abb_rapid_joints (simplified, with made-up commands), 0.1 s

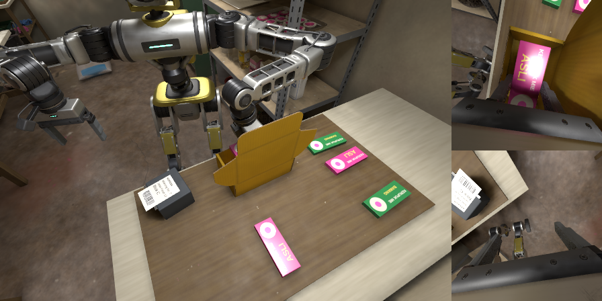R joints 100 67 -86 126 -80 98 -120, 345 -253 241, 0 0 -100, 0 -100 0, 110. L joints 86 56 -90 118 -95 103 -6, 365 258 158, -9 23 -97, 93 36 0, 57. Torso joints 389. Base. Camera 809 164 662, -64 0 -77, 9 99 -7
T_ROB_R: MoveAbsJ [99.7,66.8,-86.4,125.5,-79.6,97.9,-120.4], v10, fine, tool0;
T_ROB_R: g_MoveTo 110.0;
T_ROB_L: MoveAbsJ [86.2,55.7,-89.9,118.5,-95.0,102.7,-6.3], v10, fine, tool0;
T_ROB_L: g_MoveTo 56.6;
Set_torso [388.6];
Set_base [0.0,0.0,0.0];

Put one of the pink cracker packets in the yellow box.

T_ROB_R: MoveAbsJ [99.6,66.9,-86.5,125.6,-79.8,97.7,-120.5], v20, fine, tool0;
T_ROB_L: MoveAbsJ [83.4,55.2,-91.5,117.8,-98.4,100.4,-6.7], v200, fine, tool0;
T_ROB_L: g_MoveTo 55.0;
